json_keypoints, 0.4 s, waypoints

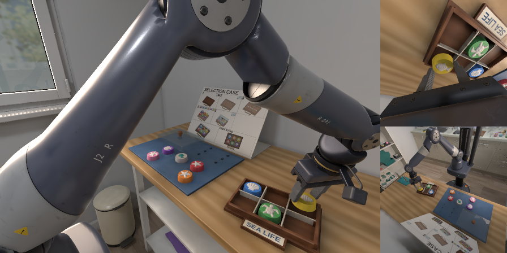R 600 -189 62, 18 26 -95, -84 55 0, 49. Base. Camera 142 -275 388, 61 72 -33, 75 -66 -3
{"arm": {"points": [579.3, -220.1, 176.3, 629.2, -208.0, 62.4, 571.4, -170.0, 62.1]}, "base": [0.0, 0.0, 0.000]}

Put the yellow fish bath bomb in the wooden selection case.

{"arm": {"points": [578.5, -220.8, 155.3, 626.0, -207.0, 41.5, 573.1, -172.2, 41.3]}, "base": [0.0, 0.3, 0.000]}
